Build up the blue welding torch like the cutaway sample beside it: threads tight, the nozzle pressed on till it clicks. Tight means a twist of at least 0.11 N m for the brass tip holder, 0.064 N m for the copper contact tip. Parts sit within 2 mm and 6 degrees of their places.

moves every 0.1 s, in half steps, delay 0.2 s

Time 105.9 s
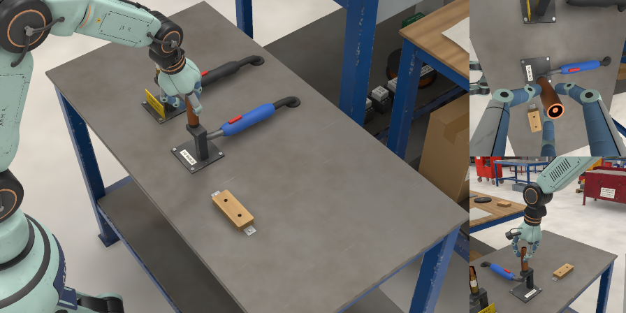C548 R460781543515597519599485500028t500479646i519511647m482512645e398670481

R496416498t500494501i505503500m494502501
R481412484503502492500t500487500i511506500m489506500
R463418469507502487500
R447436459510502483500m492504500
R445456457510502481500
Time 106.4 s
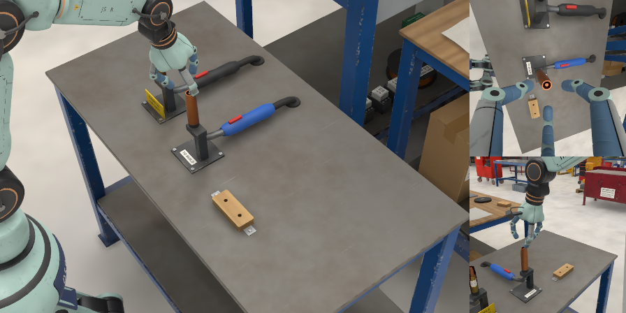C548 R457760541519596521598481498058t500463647i532518647m469519647e389665474

R457472466507502485500
R472482477505502490500
R487490489
hold
R500500500498500500500
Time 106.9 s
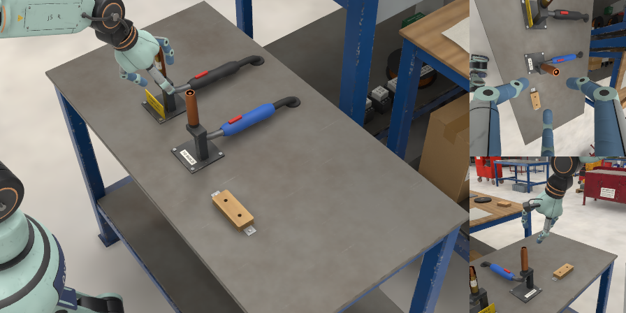C548 R446750532533591527594468495069t500457646i537521647m463521646e371661456

hold
hold
hold
hold
hold
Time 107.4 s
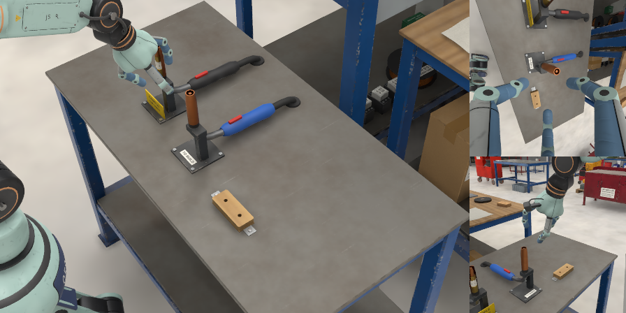C548 R446750532533591526594467495069t500457646i537521647m463521646e370661455

hold
hold
hold
hold
hold
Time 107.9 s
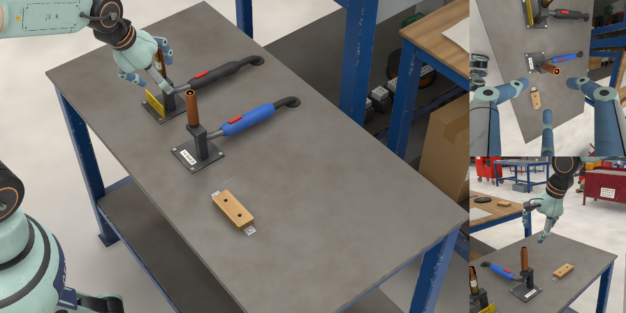C548 R446750532533591526594467495069t500457646i537521647m463521646e370661455

done
